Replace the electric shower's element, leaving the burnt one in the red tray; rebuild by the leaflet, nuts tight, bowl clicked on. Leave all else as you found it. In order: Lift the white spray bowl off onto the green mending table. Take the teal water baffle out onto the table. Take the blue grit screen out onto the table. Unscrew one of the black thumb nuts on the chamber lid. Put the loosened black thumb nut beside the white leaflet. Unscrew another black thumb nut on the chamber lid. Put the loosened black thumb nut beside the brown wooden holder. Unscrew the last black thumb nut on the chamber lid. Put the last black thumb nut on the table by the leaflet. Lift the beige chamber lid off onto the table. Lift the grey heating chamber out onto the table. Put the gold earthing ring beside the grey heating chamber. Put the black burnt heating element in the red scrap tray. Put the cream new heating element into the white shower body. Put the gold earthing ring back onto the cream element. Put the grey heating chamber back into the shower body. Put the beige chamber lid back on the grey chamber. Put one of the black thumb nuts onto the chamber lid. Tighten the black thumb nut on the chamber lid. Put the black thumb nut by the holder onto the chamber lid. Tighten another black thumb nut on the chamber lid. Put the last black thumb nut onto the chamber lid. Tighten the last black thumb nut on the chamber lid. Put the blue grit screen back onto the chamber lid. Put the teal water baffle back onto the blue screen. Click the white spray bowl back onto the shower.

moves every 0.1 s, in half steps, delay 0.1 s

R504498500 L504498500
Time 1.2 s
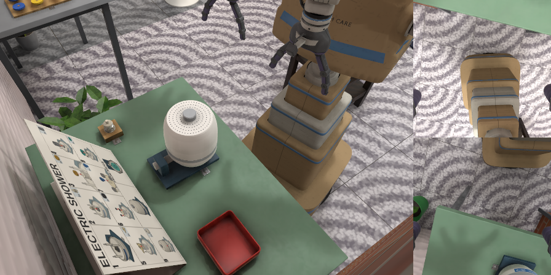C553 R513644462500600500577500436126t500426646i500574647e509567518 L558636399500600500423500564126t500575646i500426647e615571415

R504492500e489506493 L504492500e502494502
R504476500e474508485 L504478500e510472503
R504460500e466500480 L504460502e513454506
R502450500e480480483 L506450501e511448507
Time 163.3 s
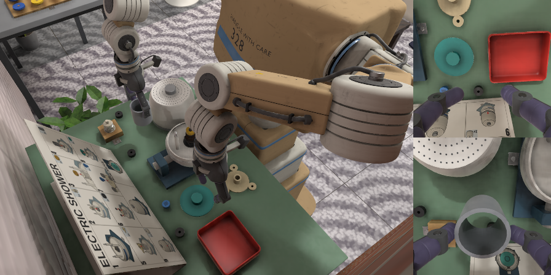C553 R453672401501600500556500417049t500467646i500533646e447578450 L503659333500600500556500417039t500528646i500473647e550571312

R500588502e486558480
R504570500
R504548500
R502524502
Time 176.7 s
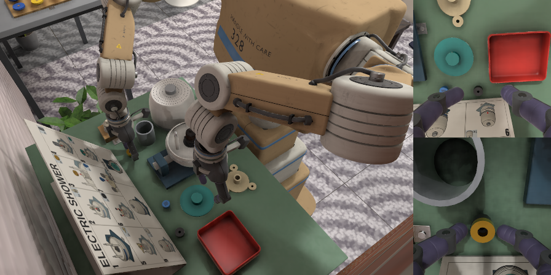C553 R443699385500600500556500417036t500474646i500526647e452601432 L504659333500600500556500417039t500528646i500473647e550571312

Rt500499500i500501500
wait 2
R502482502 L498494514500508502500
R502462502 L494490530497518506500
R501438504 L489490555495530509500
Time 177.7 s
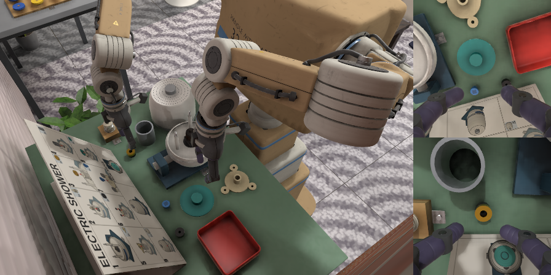C553 R444680387499600499556500417038t500472646i500527647e450586439 L499658351488599497524500403039t500528646i500473647e543568320

R505410557e491434555 L477496604499556520500e465496540
R507428573e485446569 L477496602501554520500e469504534
R510444584e482460578 L478500598503554521500e470508529
R509466590e480474580 L481506586506550519500
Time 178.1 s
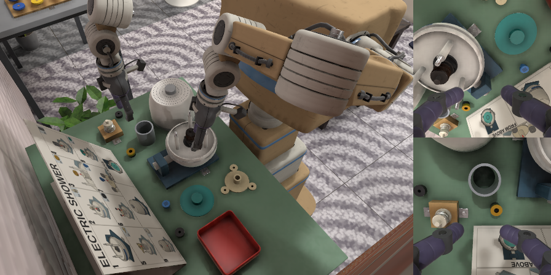C553 R444662399499600499556500417038t500472646i500527647e447573454 L493658373473596504484500401039t500528646i500473647e536567329

R509480586 L485512573506544517500
R508492565 L491524541505528511500
R506498545 L498530516503514504500
R505498523 L502520500504506502500
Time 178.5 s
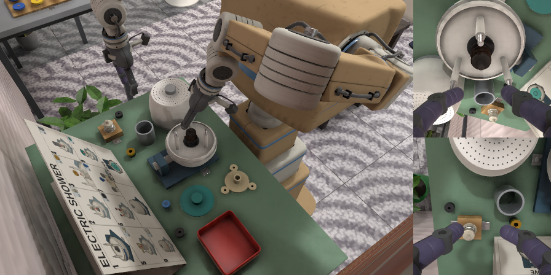C553 R446659414499600499556499417038t500472646i500527647e444571466 L490661386467593515459500409039t500528646i500473647e532571331

R505498509
L504498499
hold
R502498500
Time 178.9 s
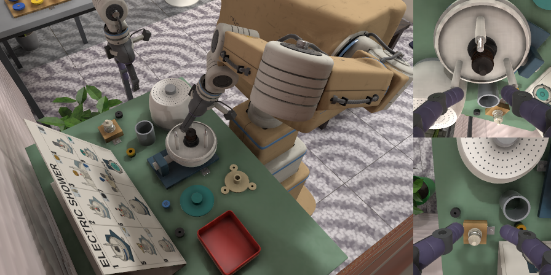C553 R446659417500600500556500417038t500472646i500527647e444571469 L490664386466593517456501410039t500528646i500473647e531574330

hold
L504498497
hold
hold
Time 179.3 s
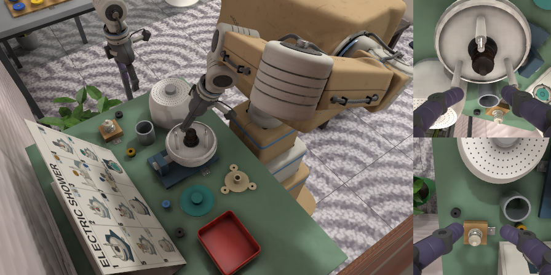C553 R446659418500600500556500417038t500472646i500527647e444571469 L490664386466593517456501410039t500528646i500473647e531574330

L502496498
hold
hold
Rt500499500i500501500 L504510500498500500500
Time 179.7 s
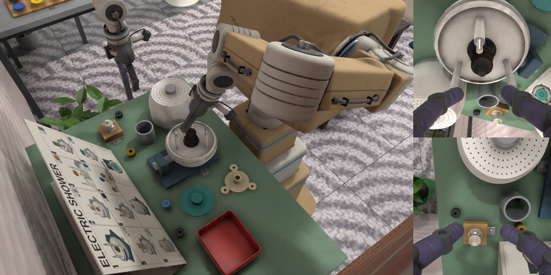C553 R446659417500600500556500417038t500472646i500527647e444571469 L490664385466593517456501410039t500528646i500473647e531574329

L504524500
L504536500
L504544500500498502500
L504540499
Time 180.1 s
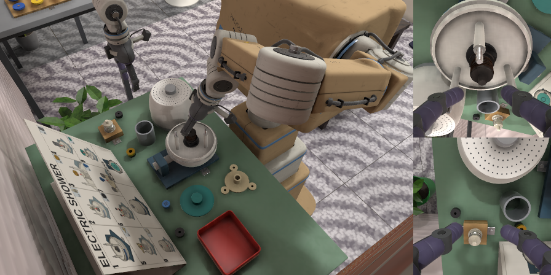C553 R446659417500600500556500417039t500471646i500528647e444571469 L490670385467593516456500410039t500528646i500473647e528579330

L504528500500500500500
L504514500
hold
hold
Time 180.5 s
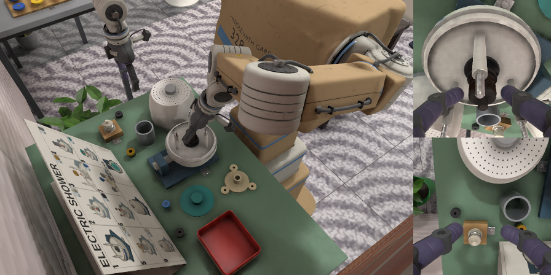C553 R446659417500600500556500417040t500471646i500528647e444571469 L490676385467593516457500410039t500528646i500473647e527582330

hold
hold
hold
R504496499
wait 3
Lt500489500i500506500
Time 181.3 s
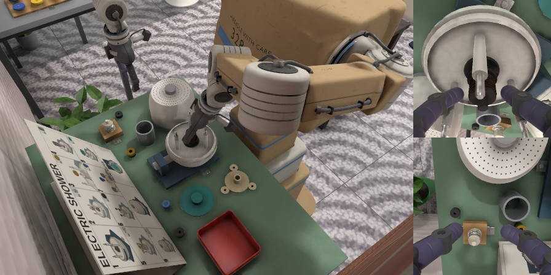C553 R446659417500600500556500417040t500471646i500528647e444571469 L490676385467593516457500410039t500528646i500473647e527582330

hold
Lt500495500i500506500
Li500506500
Lt500495498i500507498
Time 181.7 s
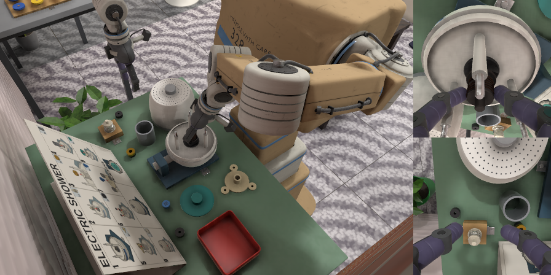C553 R446659417500600500556500417040t500471646i500528647e444571469 L490676385467593516457500410026t500520646i500478647e527582330

Lt500484494i500519492
Lt500476489i500529485
Lt500476489i500532484
Lt500476489i500532484
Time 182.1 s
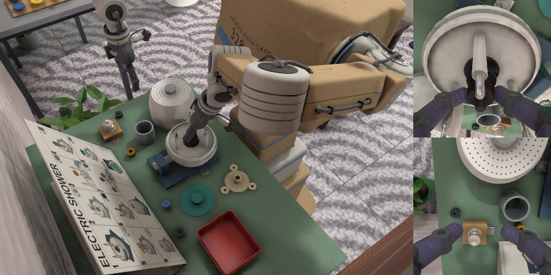C553 R446659417500600500556500417040t500471646i500528647e444571469 L490676385467593516457500410021t500518645i500480646e527582330

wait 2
L504478500
L504458500e516466500
L504442500
L502434500
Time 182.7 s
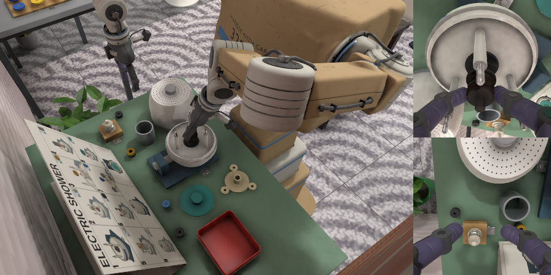C553 R446659417500600500556500417040t500471646i500528647e444571469 L490672385466593516457500410021t500518645i500480646e528579330

L500430500
L502430498500498500500
L505432491500488500500
L511440477500476500500
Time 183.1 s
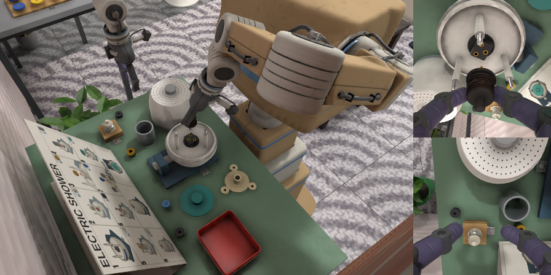C553 R446659417500600500556500417040t500471646i500528647e444571469 L490656385466593515458500409021t500518645i500480646e536567330

L523462446500460500500e540468483
L533488415500446500500e544480471
L537500398500438500500e545490463
L539506396498436500500e538496467
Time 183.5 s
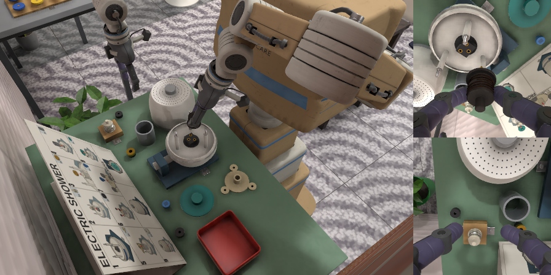C553 R446659417500600500556500417040t500471646i500528647e444571469 L495650371462593504490500400021t500518645i500480646e546562324

L539508398498436500500e534500470
L537512400498436500500e530502470
L537516398498436500500e526508471
L537522400498436500500e522516470
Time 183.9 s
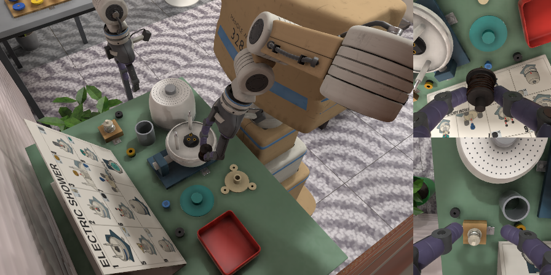C553 R446659417500600500556500417040t500471646i500528647e444571469 L502652351464593488531500405021t500518645i500480646e551562319

R502498500 L535532402500434500500e514524471
L532542405500434500500
L529556415498436500500
L525572429498436500500
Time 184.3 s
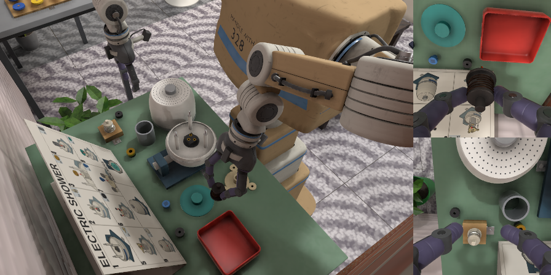C553 R446659417500600500556500417040t500471646i500528647e444571469 L509659329473593474572501430021t500518645i500480646e555566312

L516582454498440500500
L509584475498446500500
L503568492498458500500
L502546502498472500500
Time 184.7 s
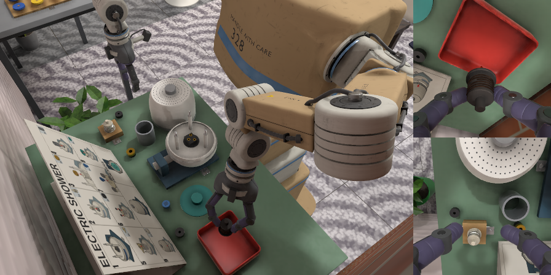C553 R446659417500600500556500417040t500471646i500528647e444571469 L513676317489593465595500469021t500518645i500480646e547579310

L501524504500486502500
hold
hold
hold
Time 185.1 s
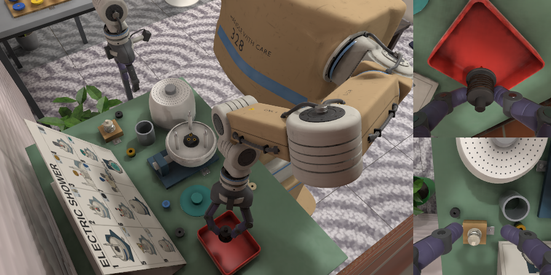C553 R446659417500600500556500417040t500471646i500528647e444571469 L513683317493593463598500482021t500518645i500480646e542584311

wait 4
L502498502
hold
hold
L502496502
L502506502e491502509
L502522502e487514506
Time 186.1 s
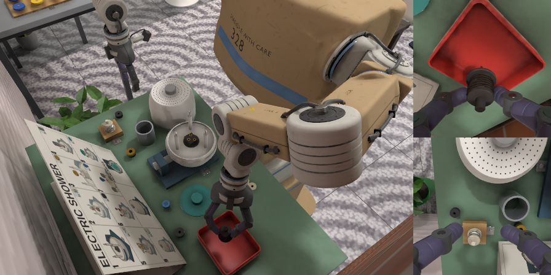C553 R446659417500600500556500417040t500471646i500528647e444571469 L513683317493593463598500482021t500518645i500480646e541584312

L500534502
L500542502500500500500
L504540502
L504532502
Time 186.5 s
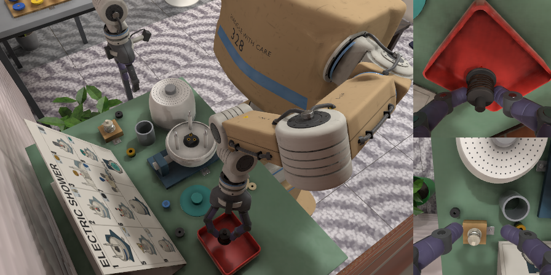C553 R446659417500600500556500417040t500471646i500528647e444571469 L513690317493593463598500482021t500518645i500480646e539589312

L502518502
L502506500
hold
hold
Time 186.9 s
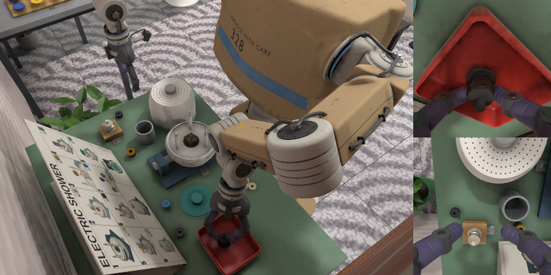C553 R446659417500600500556500417040t500471646i500528647e444571469 L513695318493593463598500482021t500518645i500480646e538593312

hold
Lt500488496i500518494
Lt500499500i500501500
Lt500502500i500498500
Lt500504500i500496500
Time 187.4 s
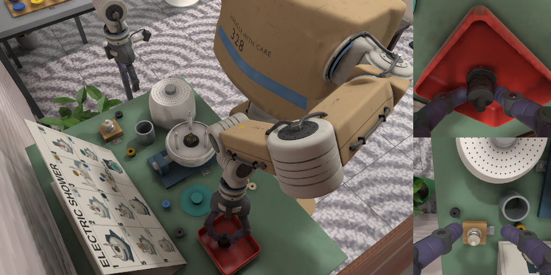C553 R446659417500600500556500417040t500471646i500528647e444571469 L513695317493593463598500482023t500519646i500479647e538593312

Lt500508500i500493500
Lt500509500i500493500
Lt500506500i500496500
Lt500502500i500499500
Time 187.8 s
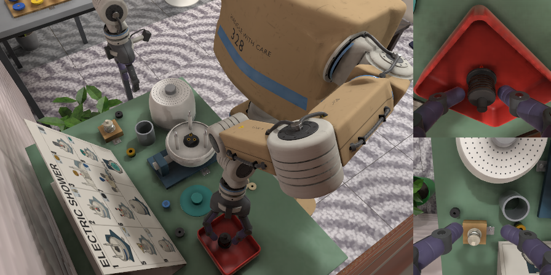C553 R446659417500600500556500417040t500471646i500528647e444571469 L513695317493593463598500482039t500528646i500472647e538593312

hold
hold
R487498492 L502482502
R468498482 L502464502
R445502469 L500442502502504498500
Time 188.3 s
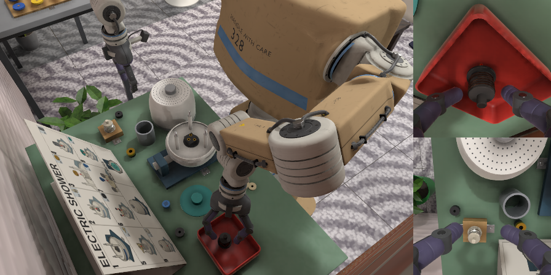C553 R444659416500600500556500417040t500471646i500528647e444571468 L513693318493593463598500482040t500528646i500471647e538592312

R428510461 L500426502504512497500
R419530456 L500410504515532494500
R425548458 L497404510525552491500e590436471
R445568469 L488402519528562487500
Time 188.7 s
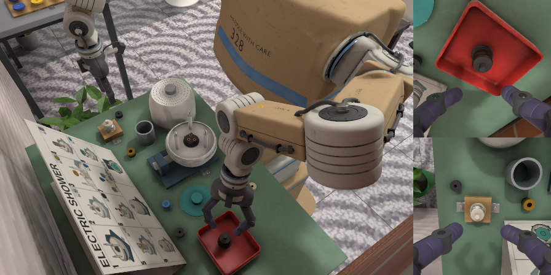C553 R426666406501600501556500417040t500471646i500528647e444578455 L512674319490596475591499460040t500528646i500472647e552577307

R472578484 L480410532526562483500
R488572497 L470430547525560481500
R498552502 L465456556520552482500
R500526504 L469478551514538486500
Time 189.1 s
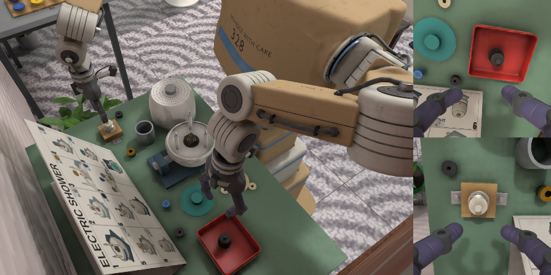C553 R422679404501600501556500417040t500471646i500528647e443587451 L508661326494600493569499428040t500528646i500472647e558571308

L477492537509526489500
L490498519505514495500
R504496500
hold
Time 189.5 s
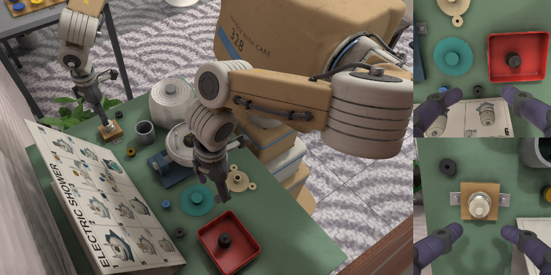C553 R422681404500600500556500417040t500471646i500528647e442589451 L504659333500600499556499417040t500528646i500472647e551570313

hold
L502498502
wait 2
R501498504
hold
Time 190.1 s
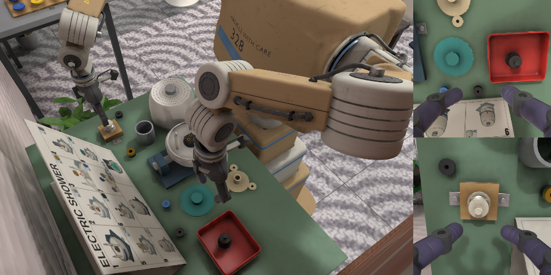C553 R422681404500600500556500417040t500471646i500528647e442589451 L504659333500600499556499417040t500528646i500472647e551570313

hold
hold
R507508507 L502498500502500500500t500497500i500505499
R511522511 Lt500490498i500516496
R511534511 Lt500496499i500507498
